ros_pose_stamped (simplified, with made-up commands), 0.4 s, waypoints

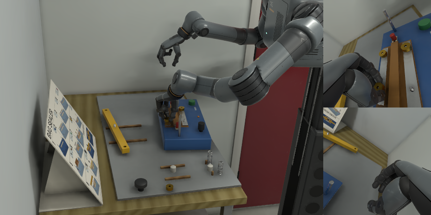R 479 -330 209, 0 -1 -100, 100 0 0, 27, tips 17 25 123, 25 68 124, 6 69 124, -13 40 66. L 493 -25 90, -1 2 -100, -56 83 2, 16, tips 17 -31 123, 25 -63 124, 6 -64 124, -13 -41 59. Base. Camera 591 1430 840, -4 -90 -44, -100 3 3
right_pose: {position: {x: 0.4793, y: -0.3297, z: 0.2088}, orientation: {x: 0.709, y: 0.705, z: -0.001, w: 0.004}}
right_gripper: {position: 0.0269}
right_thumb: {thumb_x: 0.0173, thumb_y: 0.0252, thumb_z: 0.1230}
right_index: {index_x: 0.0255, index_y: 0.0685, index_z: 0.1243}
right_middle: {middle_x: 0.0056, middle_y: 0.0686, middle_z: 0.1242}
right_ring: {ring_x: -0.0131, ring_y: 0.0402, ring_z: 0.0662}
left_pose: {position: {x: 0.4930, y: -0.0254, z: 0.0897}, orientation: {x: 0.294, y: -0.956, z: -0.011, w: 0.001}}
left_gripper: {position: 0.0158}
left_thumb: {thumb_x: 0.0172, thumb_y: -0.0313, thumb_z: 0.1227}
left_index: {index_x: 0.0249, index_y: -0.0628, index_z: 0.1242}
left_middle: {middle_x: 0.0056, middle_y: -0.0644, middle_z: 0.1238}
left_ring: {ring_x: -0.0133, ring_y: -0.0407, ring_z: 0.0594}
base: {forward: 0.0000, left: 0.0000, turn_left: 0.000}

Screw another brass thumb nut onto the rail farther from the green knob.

right_pose: {position: {x: 0.4794, y: -0.3304, z: 0.2086}, orientation: {x: 0.709, y: 0.705, z: 0.000, w: 0.004}}
right_thumb: {thumb_x: 0.0172, thumb_y: 0.0250, thumb_z: 0.1230}
right_index: {index_x: 0.0252, index_y: 0.0694, index_z: 0.1243}
right_middle: {middle_x: 0.0056, middle_y: 0.0688, middle_z: 0.1243}
right_ring: {ring_x: -0.0133, ring_y: 0.0402, ring_z: 0.0663}
left_pose: {position: {x: 0.4951, y: -0.0240, z: 0.0896}, orientation: {x: 0.023, y: -1.000, z: -0.007, w: 0.002}}
left_gripper: {position: 0.0014}
left_thumb: {thumb_x: 0.0171, thumb_y: -0.0411, thumb_z: 0.1199}
left_index: {index_x: 0.0251, index_y: -0.0592, index_z: 0.1228}
left_middle: {middle_x: 0.0056, middle_y: -0.0594, middle_z: 0.1218}
left_ring: {ring_x: -0.0133, ring_y: -0.0421, ring_z: 0.0567}
